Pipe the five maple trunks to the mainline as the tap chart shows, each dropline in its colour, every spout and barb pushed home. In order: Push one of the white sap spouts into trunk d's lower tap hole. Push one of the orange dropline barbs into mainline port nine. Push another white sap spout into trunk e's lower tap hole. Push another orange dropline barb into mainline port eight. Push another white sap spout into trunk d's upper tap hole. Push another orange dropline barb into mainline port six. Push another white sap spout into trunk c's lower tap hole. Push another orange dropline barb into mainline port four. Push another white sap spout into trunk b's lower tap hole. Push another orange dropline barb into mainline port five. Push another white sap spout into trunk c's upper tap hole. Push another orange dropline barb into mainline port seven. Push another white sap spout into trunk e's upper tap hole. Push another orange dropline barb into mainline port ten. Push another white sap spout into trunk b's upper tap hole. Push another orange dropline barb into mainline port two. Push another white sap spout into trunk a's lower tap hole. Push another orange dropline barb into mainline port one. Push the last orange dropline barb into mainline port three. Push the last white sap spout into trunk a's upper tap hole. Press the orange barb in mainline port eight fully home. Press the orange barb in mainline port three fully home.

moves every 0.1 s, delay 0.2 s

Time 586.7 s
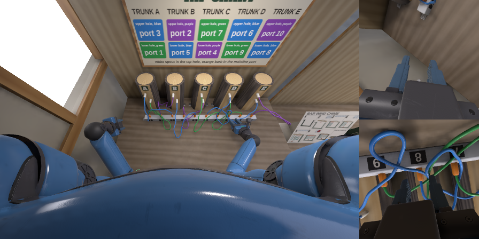C562 R599700354484550585402501481036e557650249 L414661326495584554523554419036e452650234 E500562

R512463459501490481500 L534517521505523519500
R517462463501488476500 L535516520505522519500
R521462467500486474500 L535514519505522519500
R521464467499485473500 L536513518506522520500
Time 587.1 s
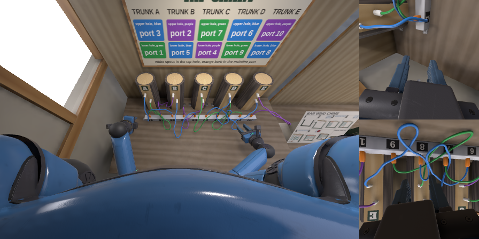C562 R605685335485552584407522470036e548650241 L429669335491579561478558422036e451649226 E500562

R518467466499485473500 L537513517506521520500
R515472466498485474500 L538513515506520519500
R512476467497484474500 L537512514506520519500
R509480470497484474500 L537511513506520519500
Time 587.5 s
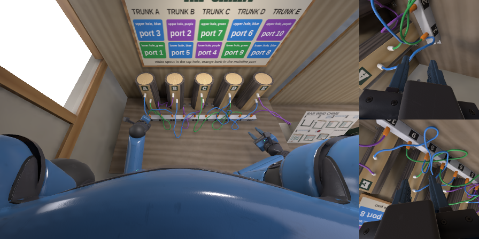C562 R613670320490558581432555452036e546650242 L445675343489571570438550439036e445648224 E500562

R507485473496484474500 L538510512506520519500
R506489476496483474500 L539510510507519519500
R507492479496483475500 L540510509507519519500
R507494481495483475500 L540513507506518518500
